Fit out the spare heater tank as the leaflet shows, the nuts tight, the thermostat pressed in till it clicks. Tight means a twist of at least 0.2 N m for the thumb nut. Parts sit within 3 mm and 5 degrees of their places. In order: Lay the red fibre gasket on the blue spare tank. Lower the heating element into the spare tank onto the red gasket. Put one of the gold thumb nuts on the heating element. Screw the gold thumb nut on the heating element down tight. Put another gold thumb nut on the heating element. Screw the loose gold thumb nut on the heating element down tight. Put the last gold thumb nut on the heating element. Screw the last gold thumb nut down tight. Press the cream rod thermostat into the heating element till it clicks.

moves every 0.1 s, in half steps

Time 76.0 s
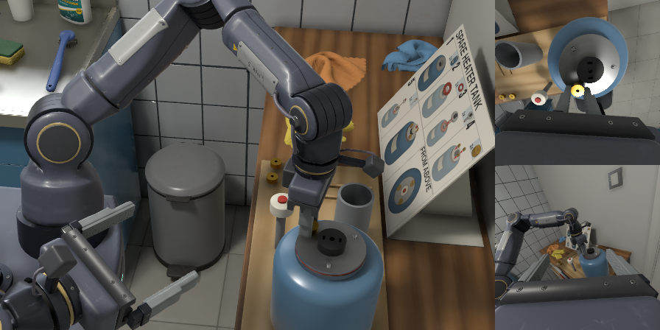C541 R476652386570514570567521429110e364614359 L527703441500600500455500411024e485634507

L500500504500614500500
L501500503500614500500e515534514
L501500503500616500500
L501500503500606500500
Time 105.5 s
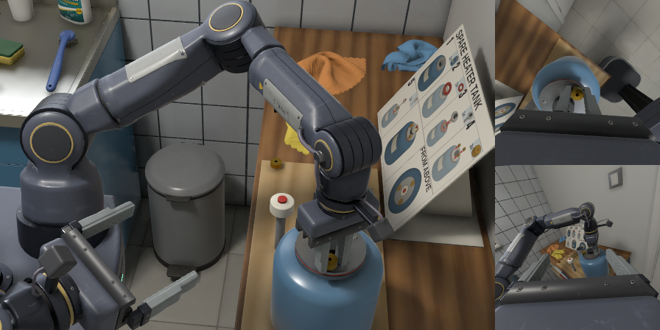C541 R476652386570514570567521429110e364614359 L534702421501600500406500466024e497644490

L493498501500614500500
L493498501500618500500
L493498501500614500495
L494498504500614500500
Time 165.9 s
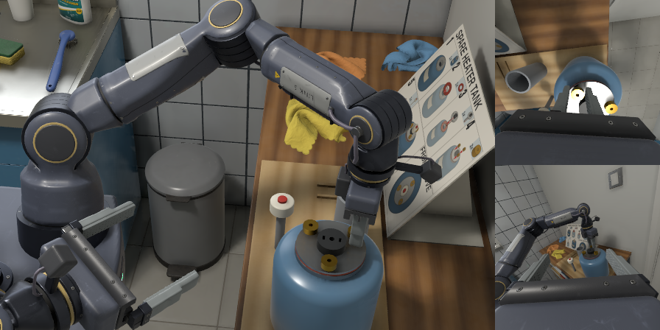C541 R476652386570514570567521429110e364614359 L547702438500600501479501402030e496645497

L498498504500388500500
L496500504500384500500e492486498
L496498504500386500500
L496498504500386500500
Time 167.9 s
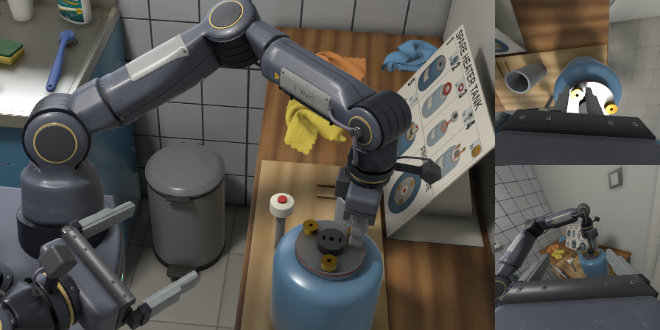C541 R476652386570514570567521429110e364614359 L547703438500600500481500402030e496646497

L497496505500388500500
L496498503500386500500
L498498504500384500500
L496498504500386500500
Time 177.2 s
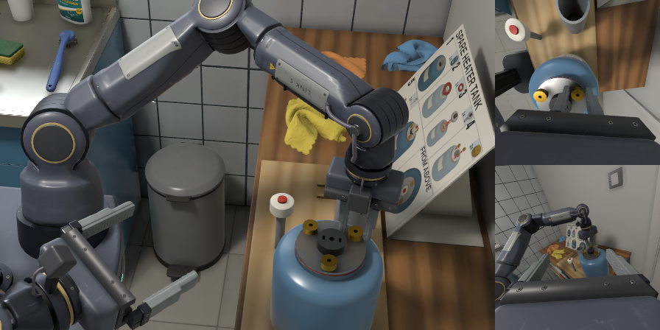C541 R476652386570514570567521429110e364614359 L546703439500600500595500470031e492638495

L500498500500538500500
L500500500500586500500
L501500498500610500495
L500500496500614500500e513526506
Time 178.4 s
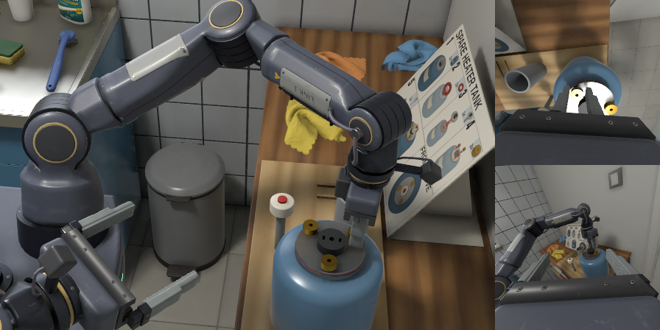C541 R476652386570514570567521429110e364614359 L547703438500600501480501402030e496645497

L497498505500390500500
L497498505500384500500
L498498504500384500500
L496498503498386499500
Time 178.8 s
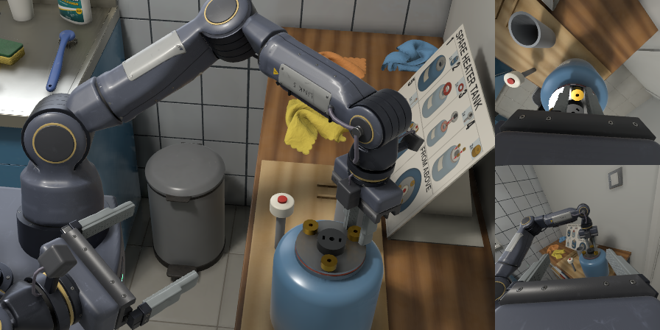C541 R476652386570514570567521429110e364614359 L546703438499600500560500420030e494642496

L494498504500386500500
L494498504500394500495
L495500502500428500500
L497498501500474500500
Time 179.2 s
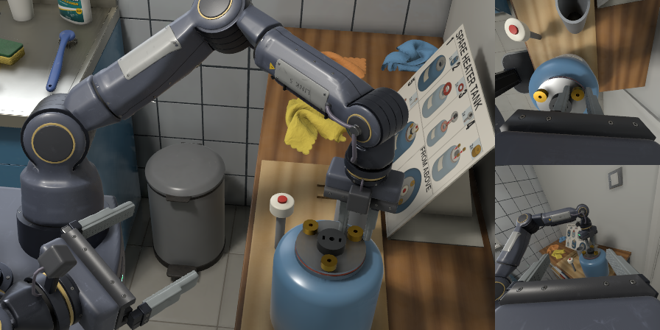C541 R476652386570514570567521429110e364614359 L546703439500600500595500470030e492638495

L500498500500536500500e507514504
L501498498500586500500
L501500498500610500495
L501500498500616500500
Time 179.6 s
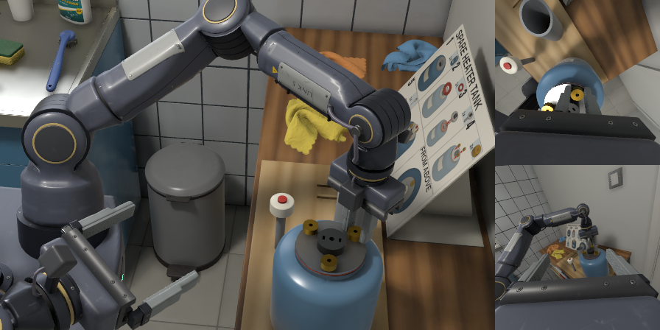C541 R476652386570514570567521429110e364614359 L546703438500600500561500420025e494641496

L500500496500616500500
L499500497500614500500
L497500496500614500500
L497500496500606500505e511524505
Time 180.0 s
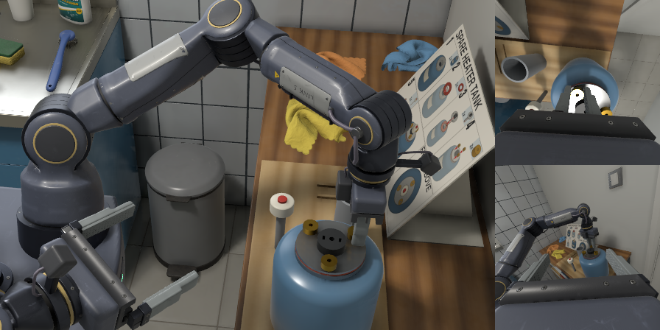C541 R476652386570514570567521429110e364614359 L547703438500600501482501402025e495645496

L496500498500568500500
hold
L497500501500504500500
hold
L497500501500502500510
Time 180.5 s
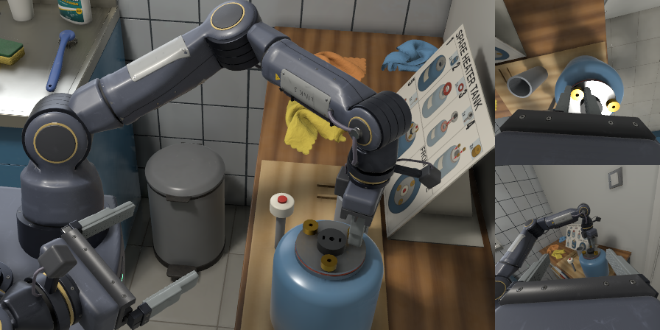C541 R476652386570514570567521429110e364614359 L546703437500600501462501407025e496647497

L497500501500504500505
L497500501500498500500
L499500502500458500500
L500498504500414500500
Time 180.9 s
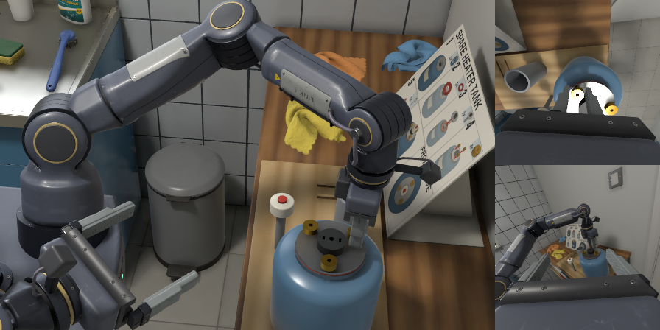C541 R476652386570514570567521429110e364614359 L547703438500600501481501402030e496646497

L498496504498392499500
L497498505500388500500
L496498504500388500500
L496498503500384500500
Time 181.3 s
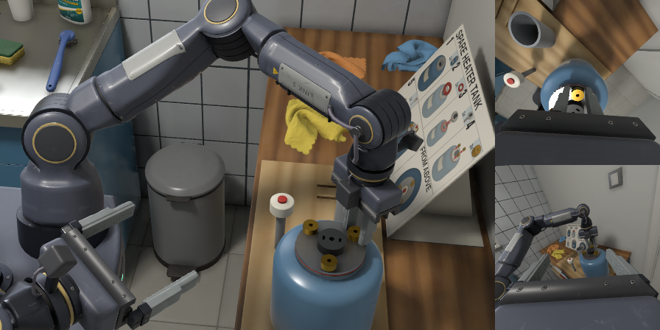C541 R476652386570514570567521429110e364614359 L546703439500600500559500420030e494642496

L495498502500386500500e493484496
L495498502500394500470
L496498503500428500500
L497498501500474500500
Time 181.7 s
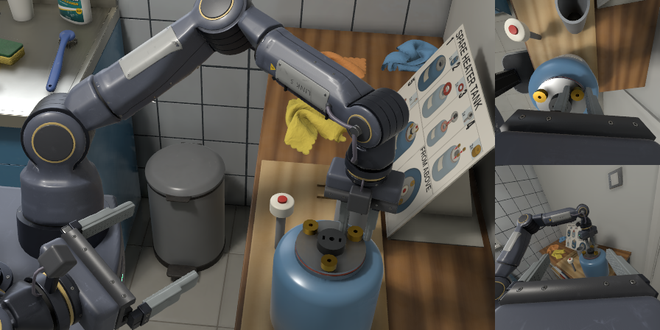C541 R476652386570514570567521429110e364614359 L546703439500600500595500470025e492638496

L500498500500536500500
L501498498500588500500
L501498498500610500500
L499498497500606500500
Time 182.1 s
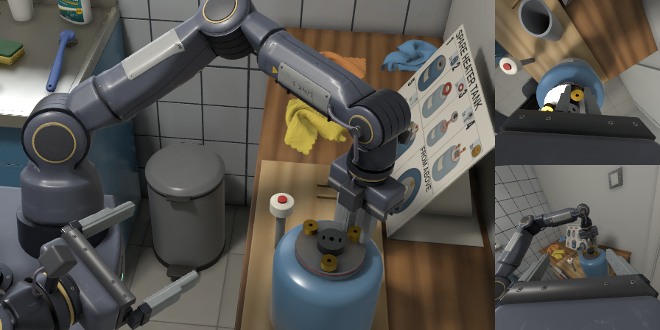C541 R476652386570514570567521429110e364614359 L546703439500600500561500421024e494641496

L499498497500568500500
hold
hold
hold
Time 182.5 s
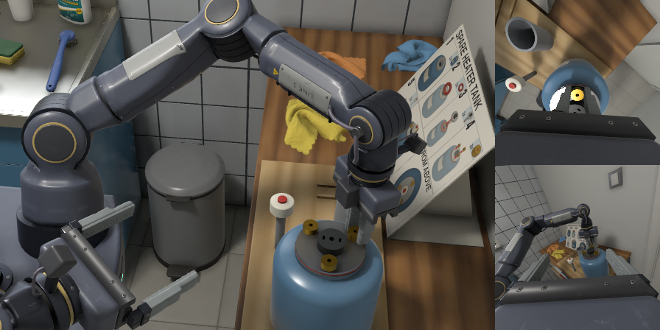C541 R476652386570514570567521429110e364614359 L546703438499600500544501410024e494642496

L498498499500540500500e504514504
L499498497500572500500
L498498499500556500500
hold
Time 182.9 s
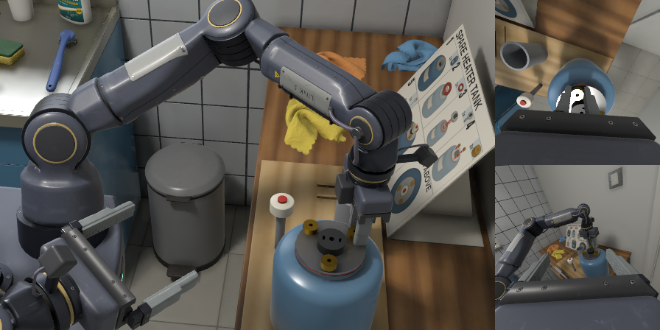C541 R476652386570514570567521429110e364614359 L546703438500600500512501401023e495644496

hold
hold
L497498501500504500510
L498498499500504500507
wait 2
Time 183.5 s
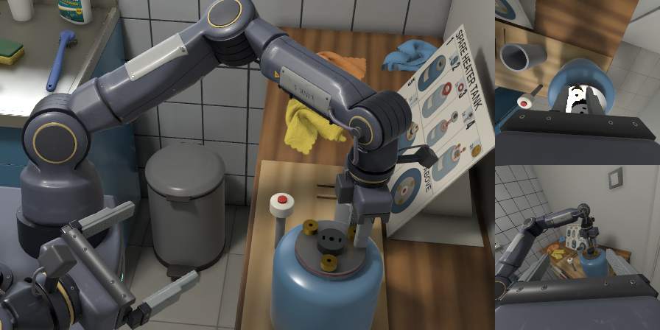C541 R476652386570514570567521429110e364614359 L546703438500600500510500401031e495644496

hold
hold
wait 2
L499490502
L499482502
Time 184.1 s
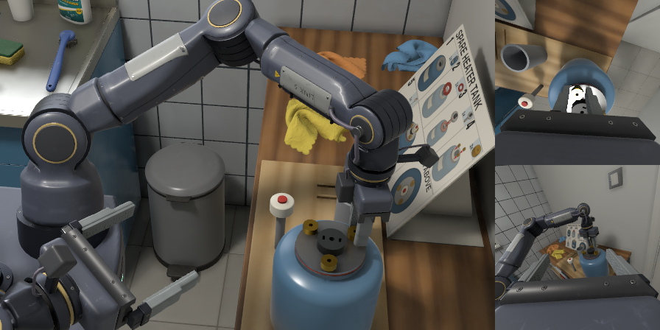C541 R476652386570514570567521429110e364614359 L547702438499600500510501400030e495644496

L497474501
L496474504499502497500
L488478514500508491500
L479486530500516487536
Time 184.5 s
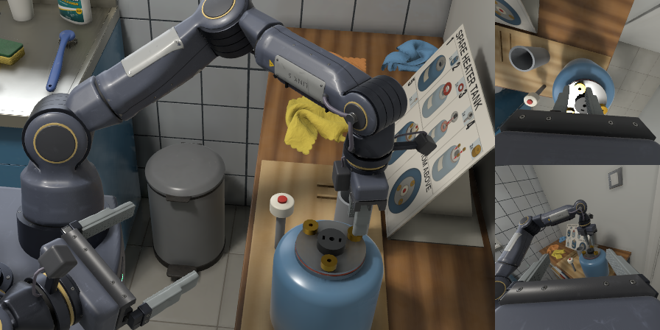C541 R476652386570514570567521429110e364614359 L545697440504600500506500400030e493641498

L467490548498528477500
L456496565497538470500
L448502573495544466500e406472612
L447510574491546464500e392482614
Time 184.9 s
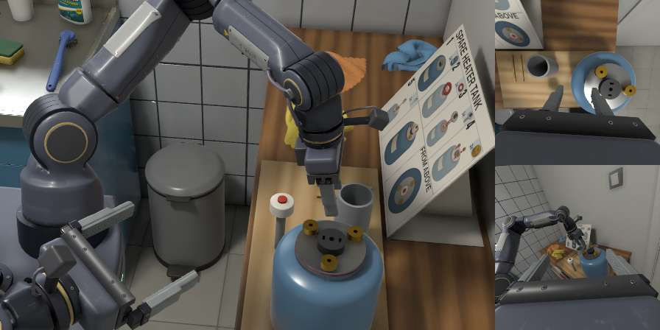C541 R476652386570514570567521429110e364614359 L536697453525597493477499403061e479635517

L446524574488546465500e382496611
L444540568485546468500e381516604
L444552564483544471500e384546603
L443556565481542471500
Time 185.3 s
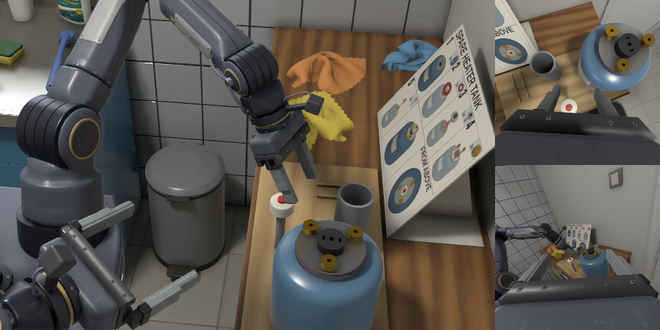C541 R476652387570514570567521429110e364614359 L525706468541586472446498416066e454638540

L451552558481538475500
L457544550484532479500
L469532536490524484500
L480518522494514490500
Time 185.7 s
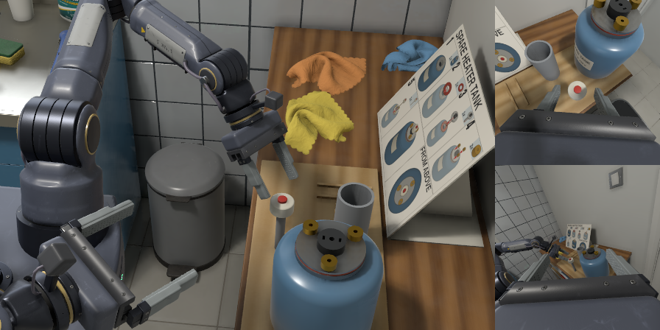C541 R476652387570514570567521429110e364614359 L517714477546576454429500429066e434657555

L491510509
hold
L500500500
hold
hold
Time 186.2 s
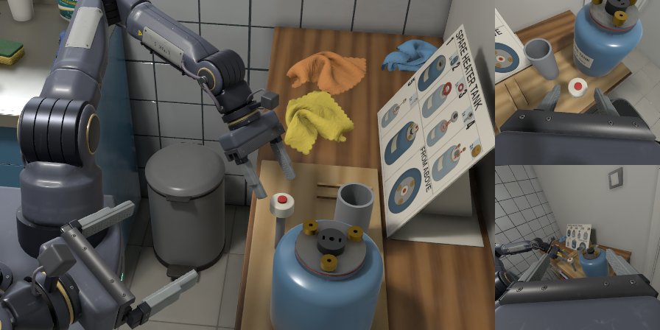C541 R476652387570514570567521429110e364614359 L516715478545575453428499430066e431661556

L500500500501500498500
hold
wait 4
L499498497
hold
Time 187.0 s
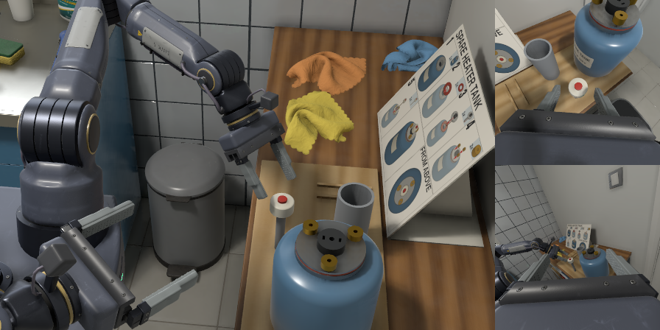C541 R476652387570514570567521429110e364614359 L516715478546575453428500430066e431661556

hold
L501500498
hold
L501500498
L502506496
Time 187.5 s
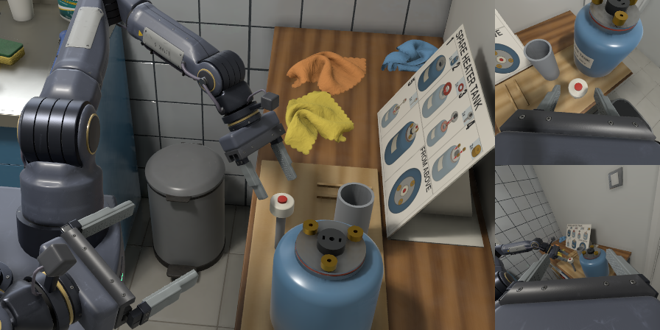C541 R476652387570514570567521429110e364614359 L517715478546575453428500430066e431660556

L504516491
L510530485
L512538481500502500500
L510532485
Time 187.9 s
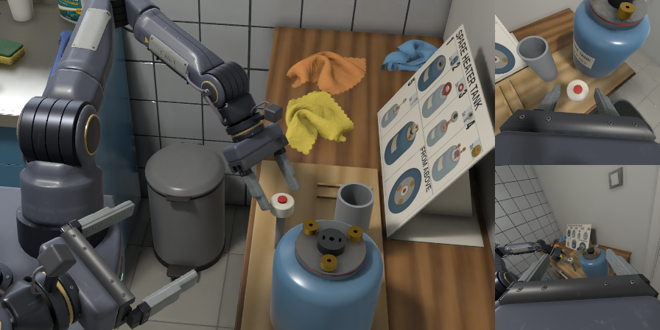C541 R476652387570514570567521429110e364614359 L518721475546575453428500431066e436662556

L507520490500500500460
L503508495502500501460
L501502498502500501460
L500500500500500500460
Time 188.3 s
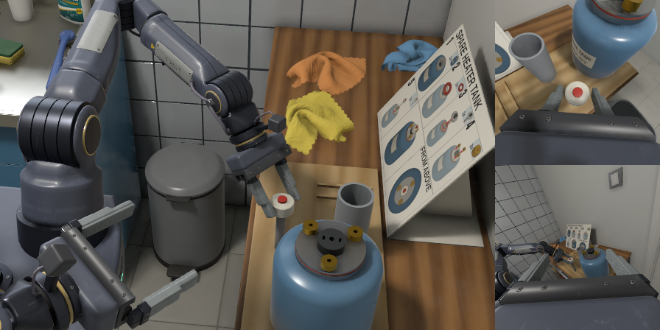C541 R476652387570514570567521429110e364614359 L520724474545576453428500431047e439663555

L498500499500500500460
L498498499500500500490
L498498499500500500490
L498490499500500500490
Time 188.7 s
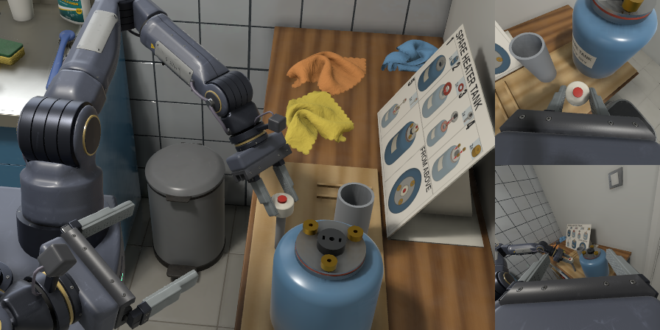C541 R476652387570514570567521429110e364614359 L520724474545576453428500431043e439663555

L498476499
L498454499e493486496
L501436498
L500422500
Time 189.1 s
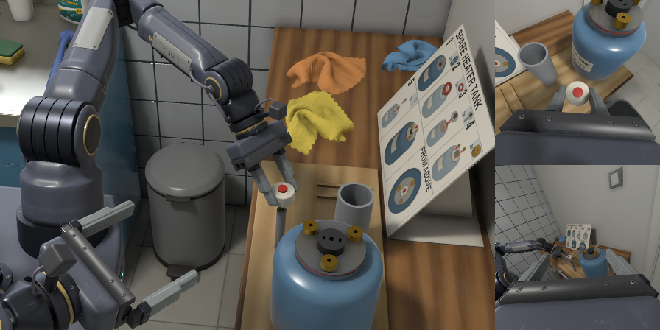C541 R476652387570514570567521429110e364614359 L520715474545576453428500431043e437660555

L500412500
L498406499
L499408497
L499420497
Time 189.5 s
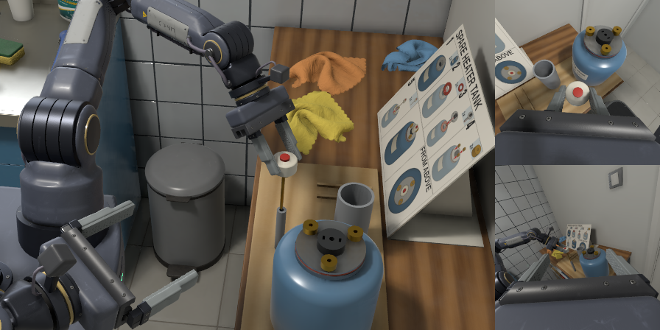C541 R476652387570514570567521429110e364614359 L519696474545576453428500431043e434652553

L500436496500498500500
L505454489500492500500
L511466478500486500500
L516468463500474500500
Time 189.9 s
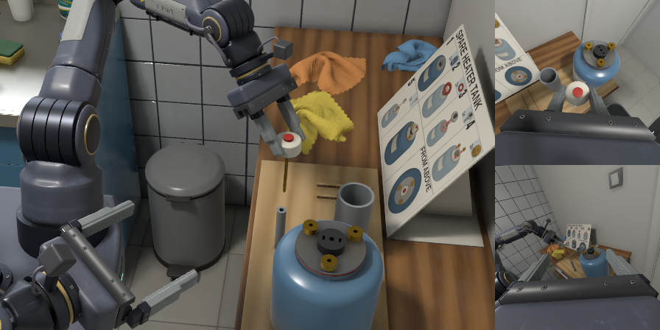C541 R476652387570514570567521429110e364614359 L521686472547576455432500427043e435645550

L522466451499464497500
L528460440501456498500
L527458436500454500500
L525462441500456500500e518404393
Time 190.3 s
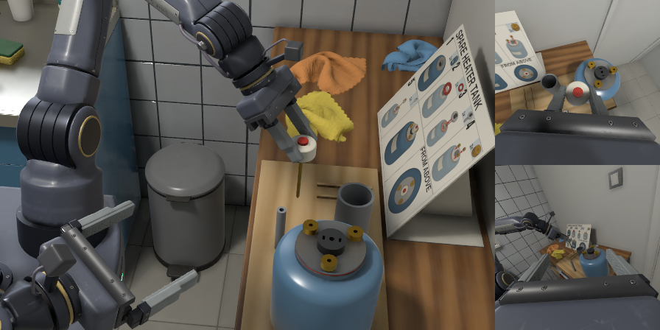C541 R476652387570514570567521429110e364614359 L526678460559576472456500410043e438621531

L523464449498460499500e530442417
L521468453498462499500e552474445
L520474452498462499500e576498459
L519480447500462500500e595514462
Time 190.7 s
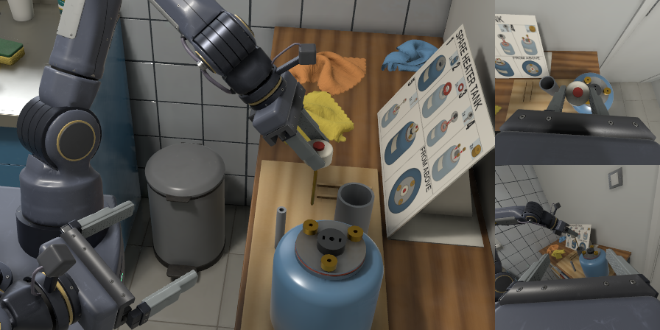C541 R476652386570514570567521429110e364614359 L531672449565576489484500401043e448613518

L520486445500460500500e602520448
L523490440500456500500e603518428
L519494444501460498500
L511496454501470498500
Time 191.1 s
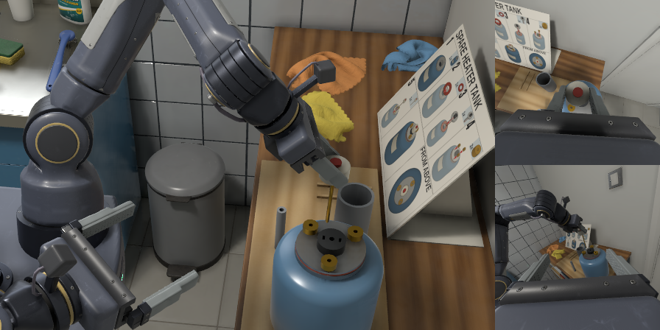C541 R476652386570514570567521429110e364614359 L536670438564576510515500401043e469617504

L506496470499480497500
L504498484498490499500
L500498496500496500500
hold
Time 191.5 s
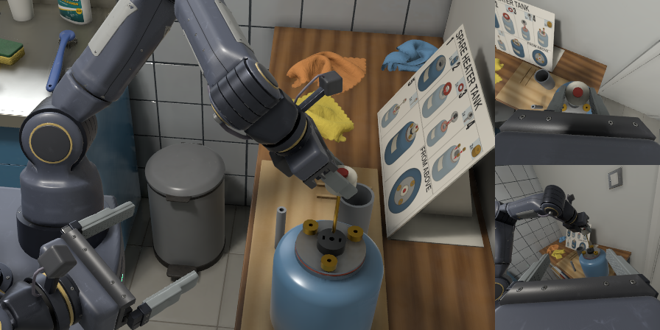C541 R476652386570514570567521429110e364614359 L537670434564575516524500403043e474618498

hold
hold
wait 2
L496498503
hold
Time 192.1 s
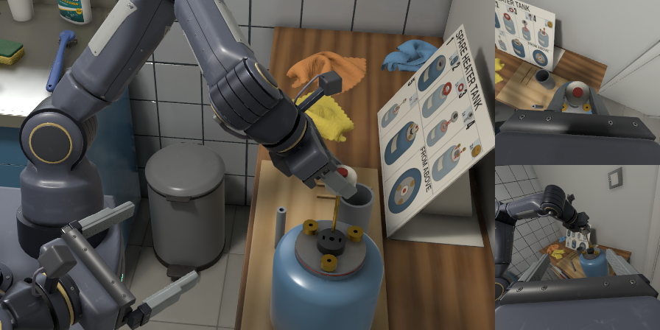C541 R476652386570514570567521429110e364614359 L537669434564575516524500403043e474618498

hold
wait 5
L497502501
L497506501
L499512502
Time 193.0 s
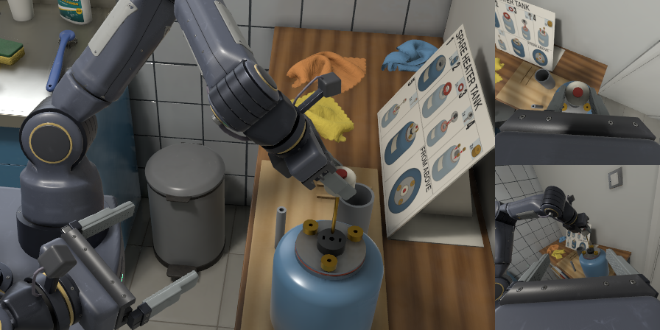C541 R476652386570514570567521429110e364614359 L537670434564575516524500403043e474618498

L500518500
L500526500
L497536501499500497500
L497548501
